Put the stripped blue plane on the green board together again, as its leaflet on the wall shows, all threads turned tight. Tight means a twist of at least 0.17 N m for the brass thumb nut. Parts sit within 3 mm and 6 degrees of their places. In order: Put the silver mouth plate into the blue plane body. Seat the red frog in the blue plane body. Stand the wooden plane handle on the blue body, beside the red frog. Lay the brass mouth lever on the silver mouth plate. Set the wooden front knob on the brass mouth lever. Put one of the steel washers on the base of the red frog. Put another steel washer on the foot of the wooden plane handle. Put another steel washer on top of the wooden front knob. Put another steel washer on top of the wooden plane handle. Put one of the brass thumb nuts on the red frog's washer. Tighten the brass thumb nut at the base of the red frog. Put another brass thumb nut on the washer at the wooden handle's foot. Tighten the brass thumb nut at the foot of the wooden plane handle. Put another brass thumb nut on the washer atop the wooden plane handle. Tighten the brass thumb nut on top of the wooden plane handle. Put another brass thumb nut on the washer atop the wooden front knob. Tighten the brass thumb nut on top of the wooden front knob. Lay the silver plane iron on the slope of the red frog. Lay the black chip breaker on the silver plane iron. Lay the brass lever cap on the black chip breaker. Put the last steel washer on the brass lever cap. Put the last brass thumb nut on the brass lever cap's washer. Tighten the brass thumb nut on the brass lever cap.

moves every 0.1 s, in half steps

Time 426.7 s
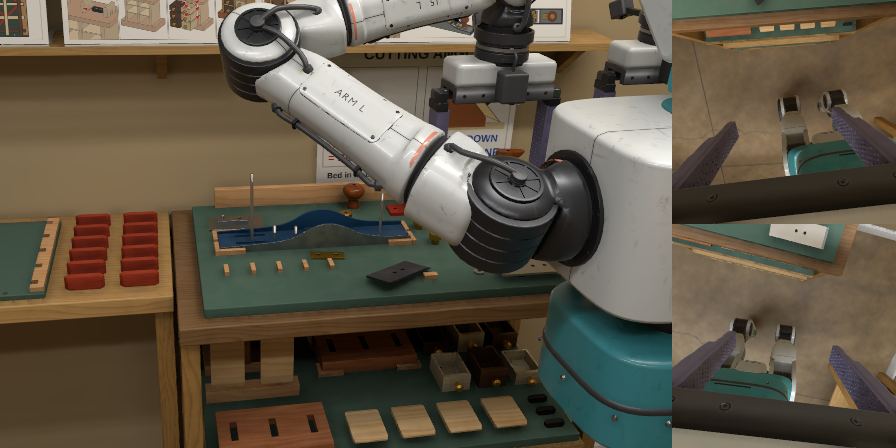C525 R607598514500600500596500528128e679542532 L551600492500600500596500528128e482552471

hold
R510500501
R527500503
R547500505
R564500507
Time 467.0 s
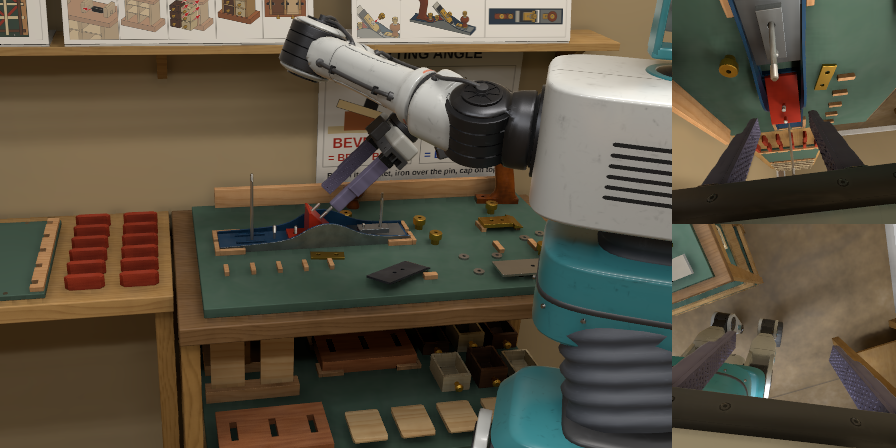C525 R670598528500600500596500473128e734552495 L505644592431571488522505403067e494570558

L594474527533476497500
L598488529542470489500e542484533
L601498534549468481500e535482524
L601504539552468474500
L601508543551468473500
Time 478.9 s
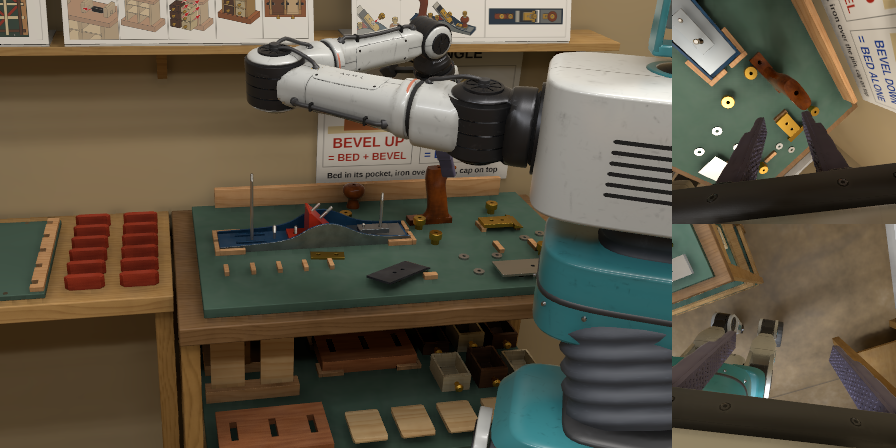C525 R670598528500600500596500473128e735552495 L558632605531591528523465591049e481577541

L470500492487476457500
L467502498486476455500
L465504507484478456500
L464504514482480457500
L464508518478480457500
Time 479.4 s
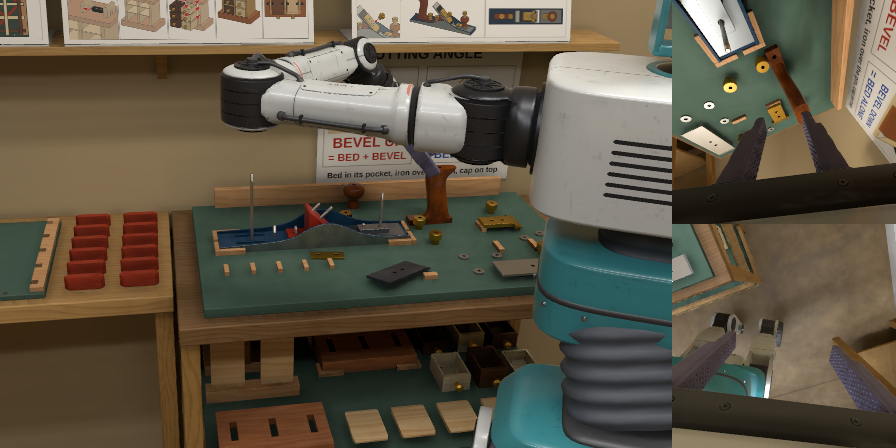C525 R670598528500600500596500473128e735552495 L548633607561576524490477597049e474579524

L465512523476482458500
L472516523479486464500
L480518521482488469500
L487518514487492477500
L493514511494498485500
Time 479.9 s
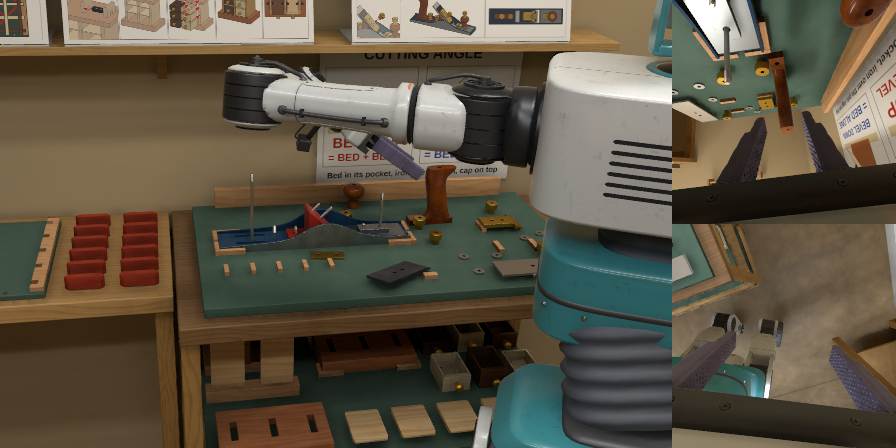C525 R670598528500600500596500473128e734552495 L542638612578559520476499597049e475580526

L497508506
L500504500499500498500
hold
L500500500
L503502501500500500491
L518512503
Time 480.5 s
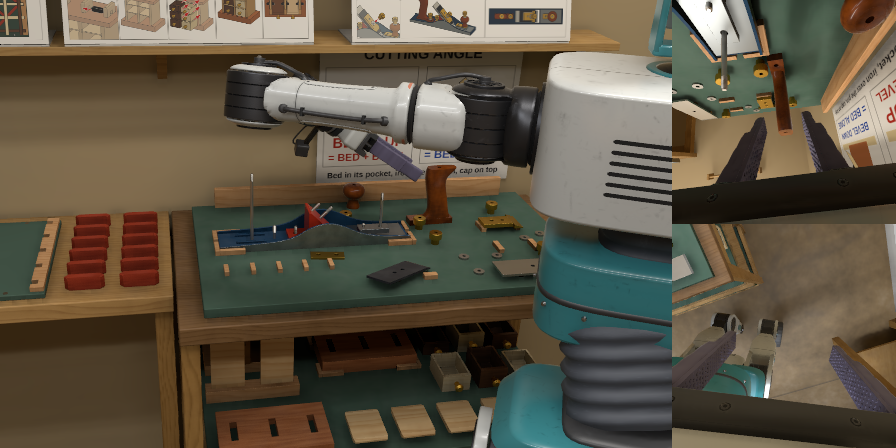C525 R670598528500600500596500473128e734552495 L542638612579557520476500597049e475580528

L534524506
L543530510
L545532511
L538528510
L530522508
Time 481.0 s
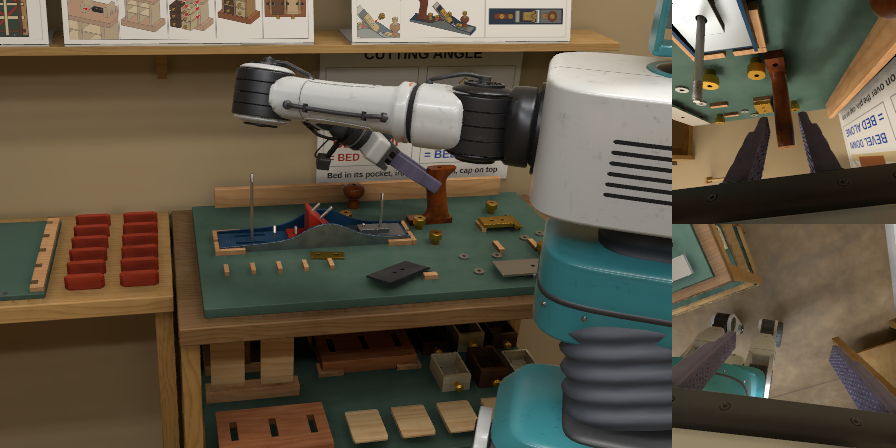C525 R670598528500600500596500473128e734552495 L553646615580557520476500597040e478582534

L524518505
L518512503
L511508503
L505504501
L503502501
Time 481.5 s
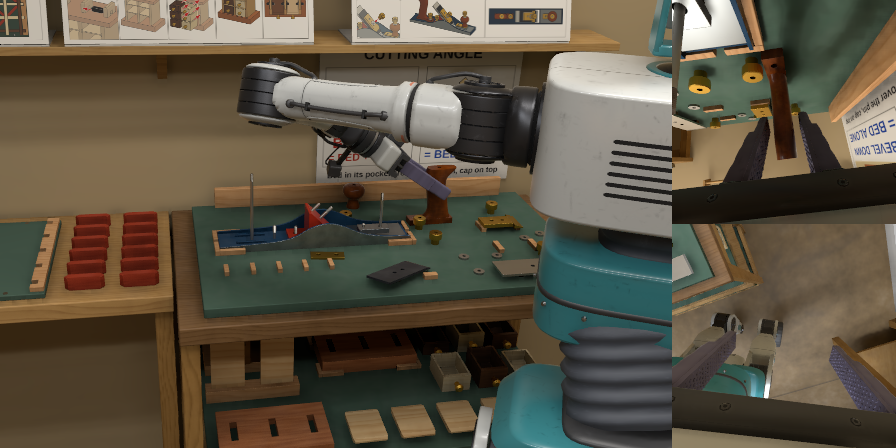C525 R670598528500600500596500473128e734552495 L557649616579557520476500597040e479583537

hold
hold
L500500500500500500460
hold
hold
hold
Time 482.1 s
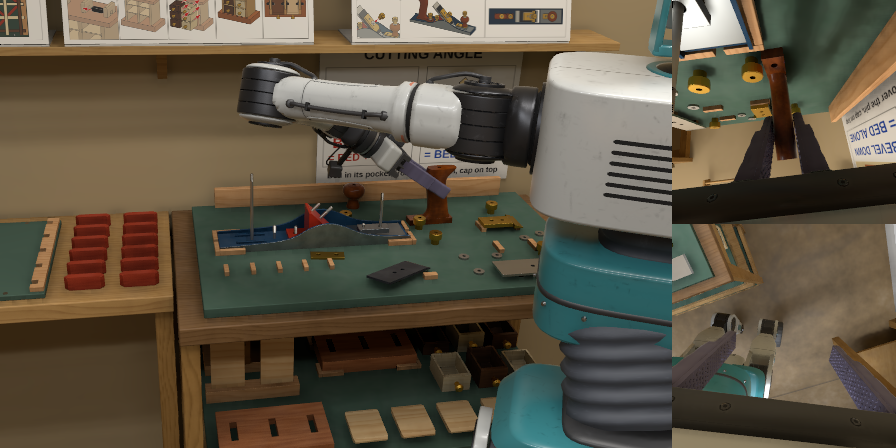C525 R670598528500600500596500473128e734552495 L557649616579557520476500597024e479583537

hold
hold
L500498500
L500490500
L498480501
L498470501
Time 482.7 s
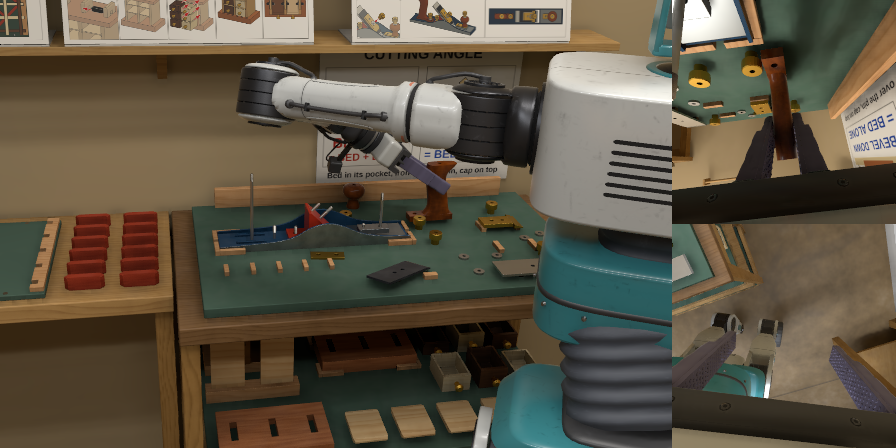C525 R670598528500600500596500473128e734552495 L557646616579558520476500597024e479582537

L500468500
L502478499
hold
hold
hold
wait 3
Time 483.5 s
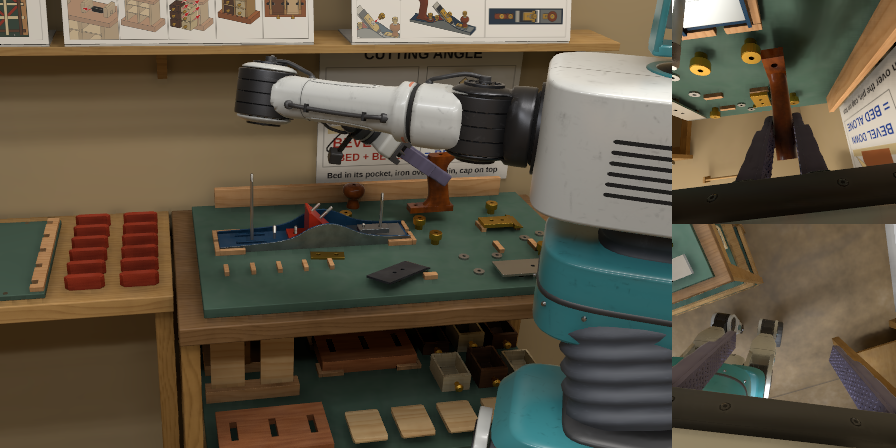C525 R670598528500600500596500473128e734552495 L557643616579557520476500597024e478582535

Re502500499 Le499510498
hold
hold
Re500500500 Le498510497
hold
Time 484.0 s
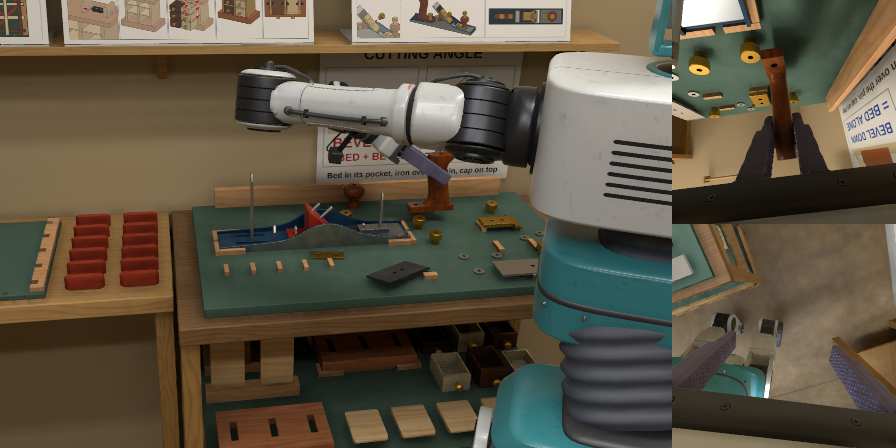C525 R670598528500600500596500473128e734552495 L557643616579558520476500597024e478584535

Le501510497
hold
Re501500502 Le501512497
hold
Le500516493
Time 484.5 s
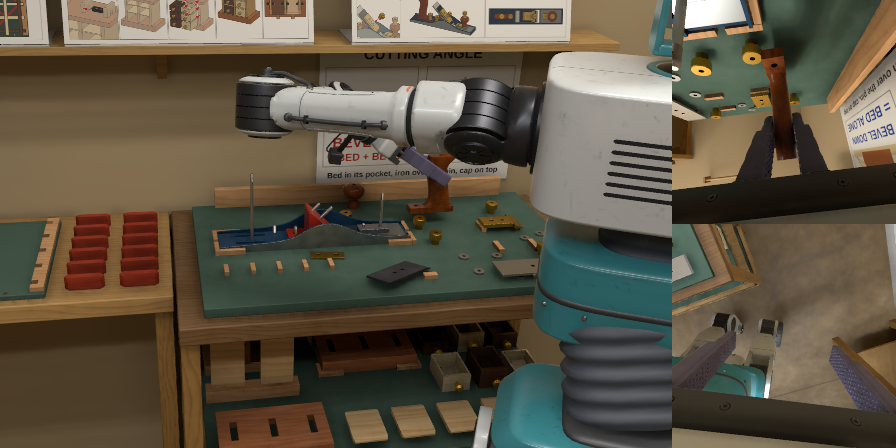C525 R670598528500600500596500473128e734552496 L557643616579557520476500597024e478586534

hold
Le501516497
hold
Le501522495
Le502526496
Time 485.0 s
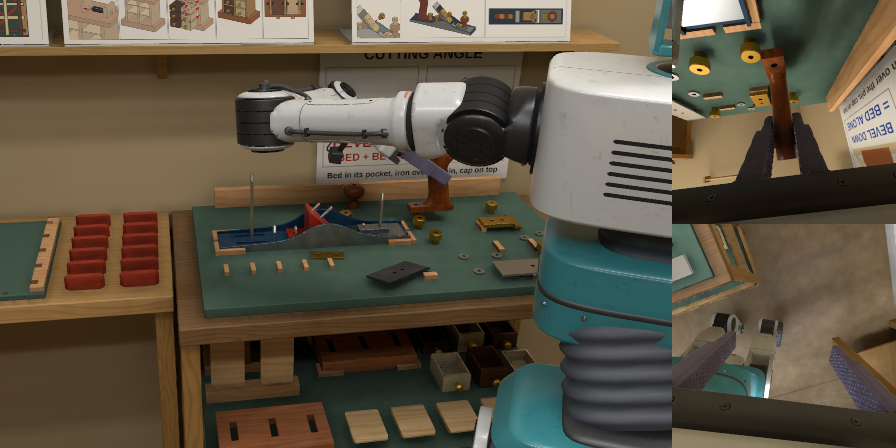C525 R670598528500600500596500473128e734552496 L557643616579558520476500597024e478591533

Le503530494
Le505536493
Le507540492
L500498500504504502500e507530496
L497494499511508512500e502508499
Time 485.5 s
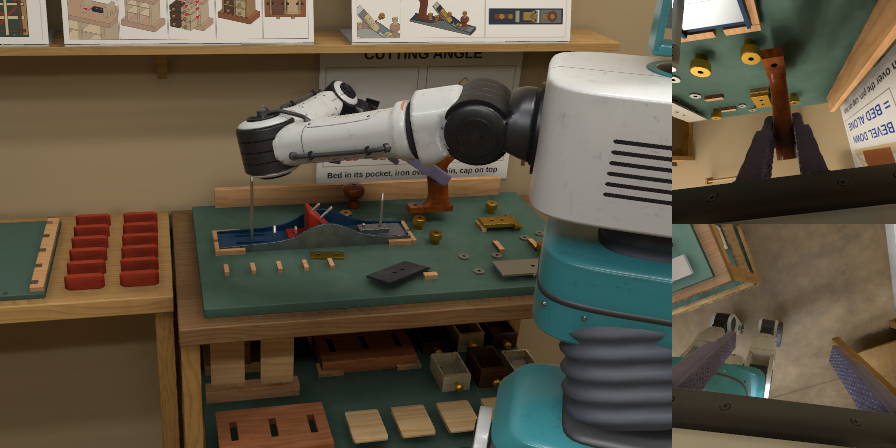C525 R670598528500600500596500473128e734552496 L557643616579558520478497597024e480600532

L493490492520516523500
L486488483527528535500
L479488475531536542500
L470488469532540544500
L466488464530542543500
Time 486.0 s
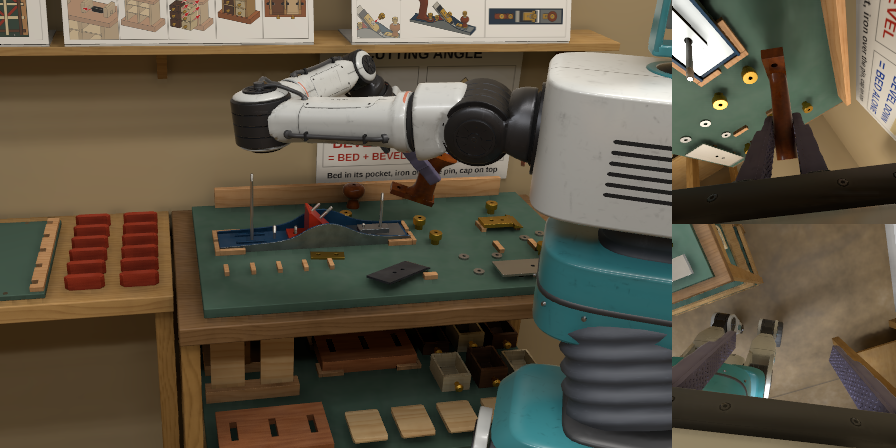C525 R670598528500600500596500473128e734552496 L551640610559579518514468594024e477589531

L462486462524544542500
L458484460521546541500
L455482462520550542500
L450482462515550542500e501438490
L447480464511552540500e504440491
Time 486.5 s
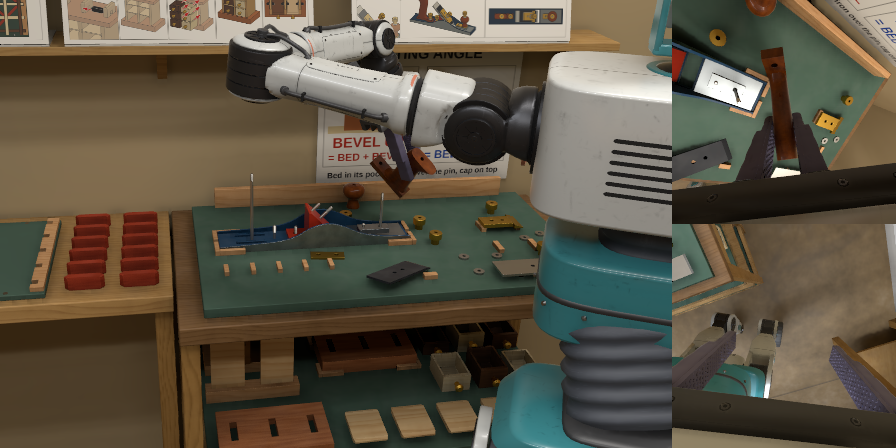C525 R670598528500600500596500473128e735552496 L539635599531594513566469568024e476570528

L445480465507554540500e507446492
L444478468504554539500e508456493
L443476469500554539500e507464496
L440474472497554539500e508464498
L437474474494554538500e511458496
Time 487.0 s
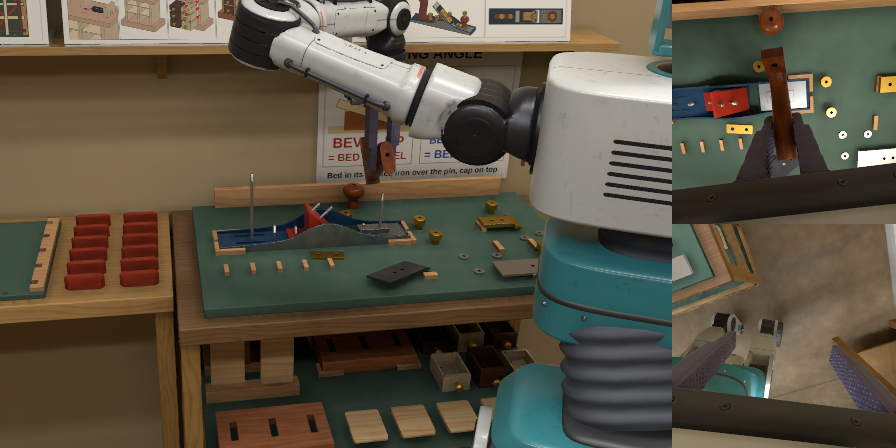C525 R670598528500600500596500473128e734552496 L523628591499600506597499523024e478558527

L433472476489556537500
L432470479484556537500
L433470483482554536500
L432472486478554534500
L430470487474552531500
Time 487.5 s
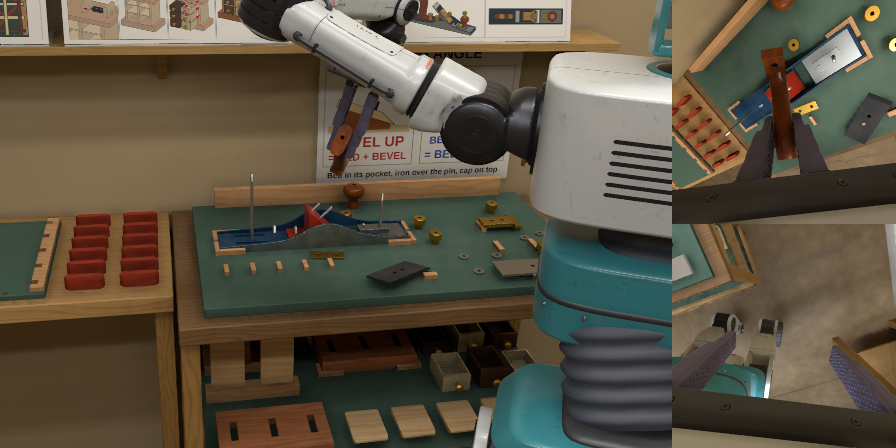C525 R670598528500600500596500473128e734552496 L504620586468595498590530468024e482548527

L428470491472552532500
L427472494468550532500
L427474494462548531500
L426476496461546529500
L427480498459544529500e527466514
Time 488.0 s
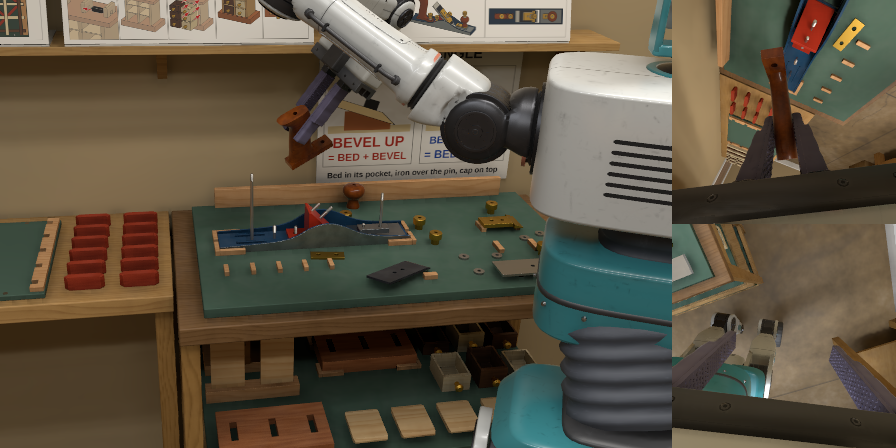C525 R670598528500600500596500473128e734552496 L483613584440579490554531422024e486541529

L427484498453542527500e540454521
L431490501454538524500e534468522
L440500500459532521500e519488521
L451506499466526517500
L464508498475518512500
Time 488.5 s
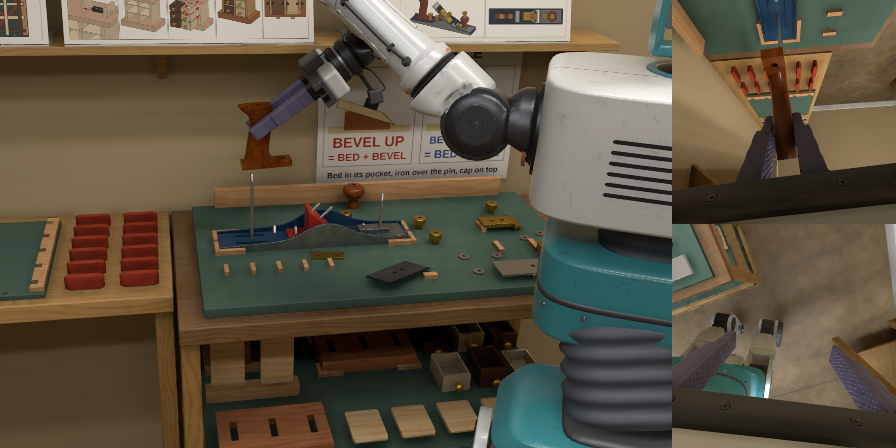C525 R670598528500600500596500473128e734552496 L467613584421560484523504403024e493535535

L478508499483510507500
hold
L499500498
hold
hold
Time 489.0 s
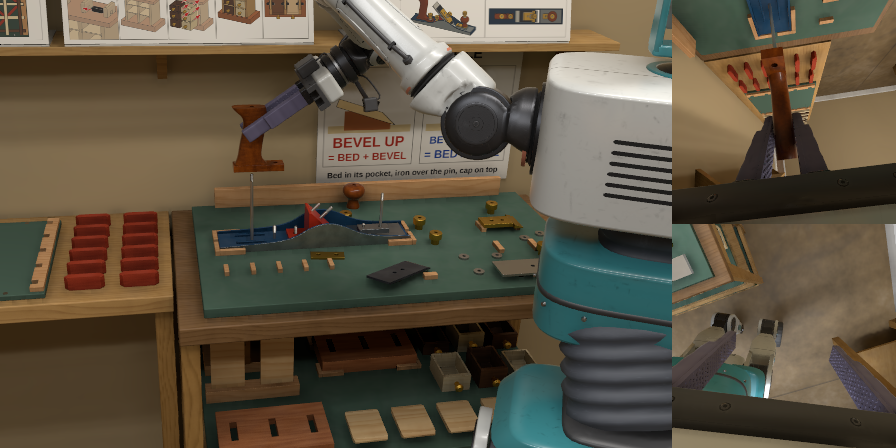C525 R670598528500600500596500473128e734552496 L465613584420557483520500402024e494535536

L500502500
L499504498
L498506497500498500500
L501506497
L502506499
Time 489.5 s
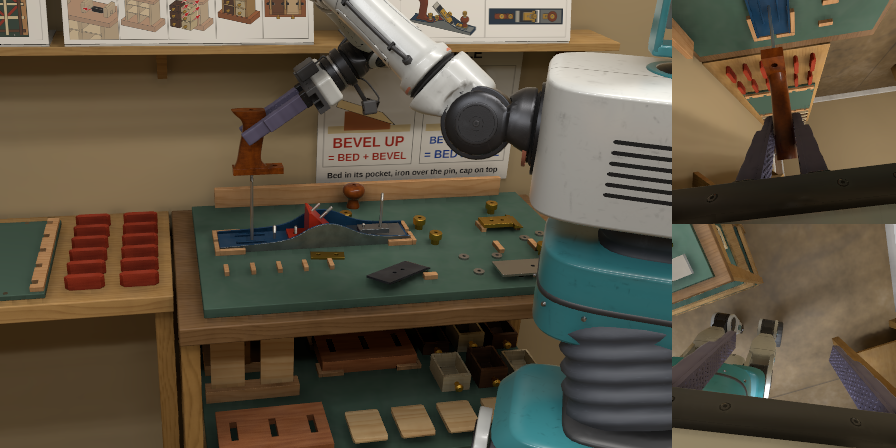C525 R670598528500600500596500473128e734552496 L465615583420557482521500402024e494536537

L500506500
L500506500
L500508500
L500508500
hold
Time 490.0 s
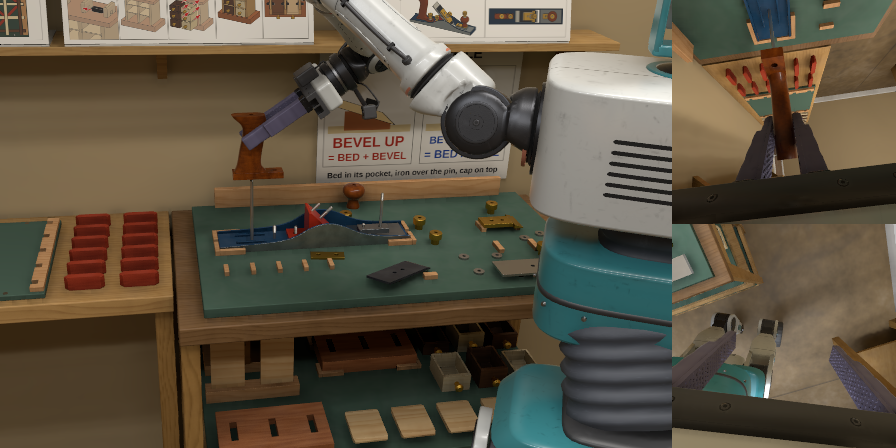C525 R670598528500600500596500473128e734552496 L465617583420557482521500402024e493537538

hold
hold
L500522500
L500544500
L500552500
L500550500
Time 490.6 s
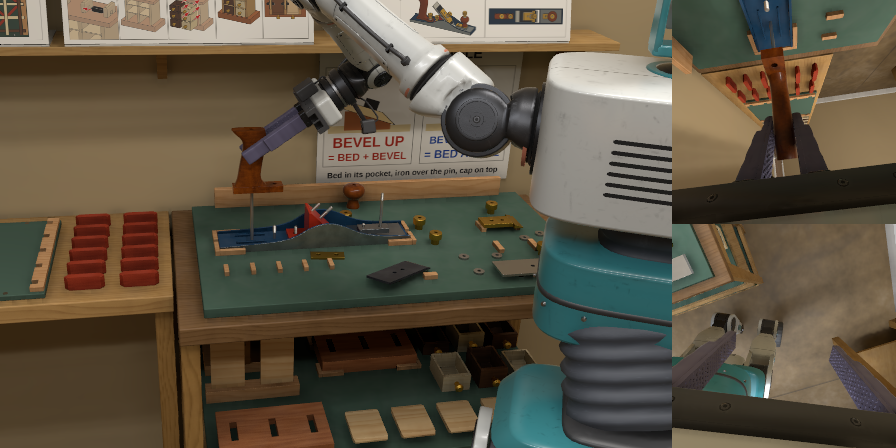C525 R670598528500600500596500473128e734552496 L465624583420557482521500402024e493541541

L500550500
L502550499
L500550500
L500548500
L502534499
